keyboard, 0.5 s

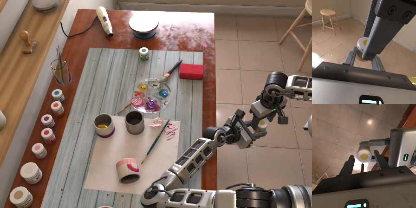R 339 981 635, 2 100 0, -89 2 -46, 58. L 335 1021 634, 85 38 37, 41 -1 -91, 41. Camera 1138, -3 80 59, 100 4 0

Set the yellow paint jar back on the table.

R> d11 r65 s16 L> a10 f1 w8 q3 x10
